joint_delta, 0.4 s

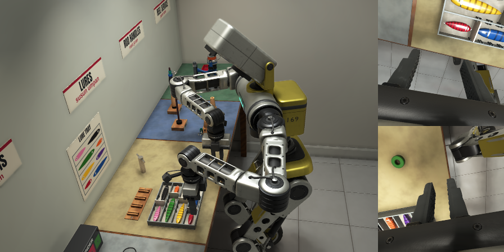R joints 89 2 -95 121 -93 87 44, 225 49 90, -1 0 -100, -96 26 0, 19. L joints 82 80 -80 125 -89 93 29, 339 321 124, 0 -1 -100, -27 -96 1, 60. Torso joints 351. Base. Camera 337 1238 1033, -1 -84 -54, -99 7 -10

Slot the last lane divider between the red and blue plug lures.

R519504525509524514504540 L500499500501499500501500 B500500500
